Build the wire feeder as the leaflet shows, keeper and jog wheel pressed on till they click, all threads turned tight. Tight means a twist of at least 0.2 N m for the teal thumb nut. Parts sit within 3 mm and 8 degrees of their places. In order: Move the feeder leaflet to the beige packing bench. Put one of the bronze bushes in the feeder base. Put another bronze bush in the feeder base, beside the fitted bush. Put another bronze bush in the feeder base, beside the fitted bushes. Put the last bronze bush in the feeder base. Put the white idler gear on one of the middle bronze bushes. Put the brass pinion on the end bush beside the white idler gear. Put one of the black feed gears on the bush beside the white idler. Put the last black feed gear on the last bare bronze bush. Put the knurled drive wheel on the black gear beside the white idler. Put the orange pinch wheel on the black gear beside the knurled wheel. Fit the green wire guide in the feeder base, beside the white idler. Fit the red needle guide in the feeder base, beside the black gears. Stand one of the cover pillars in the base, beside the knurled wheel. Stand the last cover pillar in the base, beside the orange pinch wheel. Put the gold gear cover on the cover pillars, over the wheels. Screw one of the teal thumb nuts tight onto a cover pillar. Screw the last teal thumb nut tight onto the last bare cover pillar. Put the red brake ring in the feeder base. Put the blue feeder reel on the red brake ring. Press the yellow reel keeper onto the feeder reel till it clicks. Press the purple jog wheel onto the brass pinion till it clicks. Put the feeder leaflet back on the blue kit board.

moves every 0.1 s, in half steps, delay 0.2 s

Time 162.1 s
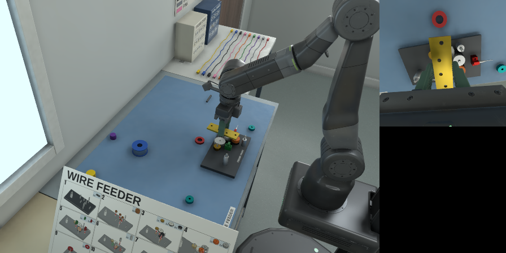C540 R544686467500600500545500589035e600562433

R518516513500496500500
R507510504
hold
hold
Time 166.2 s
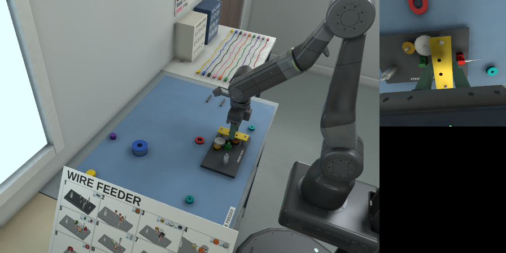C540 R553695473500600500539500592035e597563437

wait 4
R501498498
hold
hold
R501502498
R501504498
R501506498
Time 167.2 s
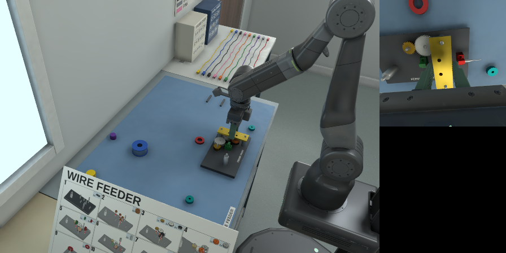C540 R553695473500600500539500592035e597564437

hold
hold
R501500498500500500510
R501500498500500500507
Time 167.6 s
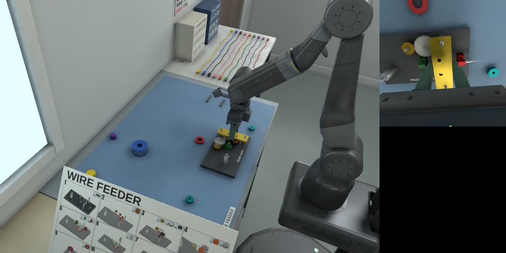C540 R553696473500600500539500592035e597564437

hold
hold
hold
R503490499
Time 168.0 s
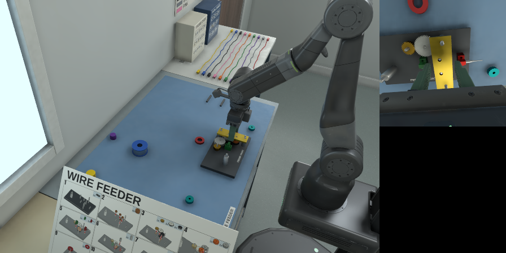C540 R553696473500600500539500592045e596564437

R501476498502498501500
R489468480502490501500
R473468452500478500500
R461476428500466500500
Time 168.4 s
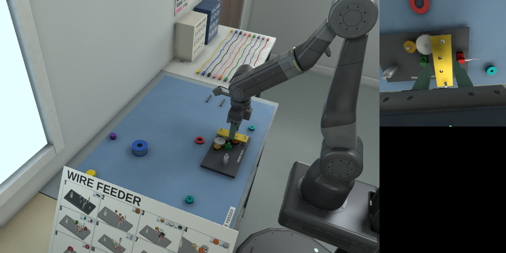C540 R553693472500600500537500593042e599563436

R452484416500456500496
R449492412498450499500
R449498412498446499500
R452502416499444502500
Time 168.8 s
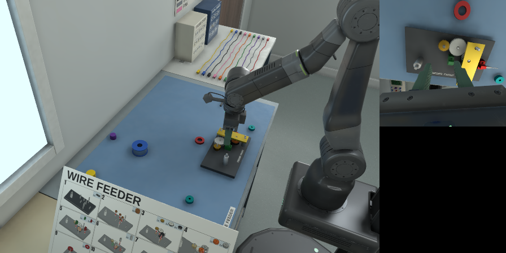C540 R542688454500600501506499600042e601562428

R453504417499442502500
R453504417500442500500
R453506417498442499500
R451508418497442501500
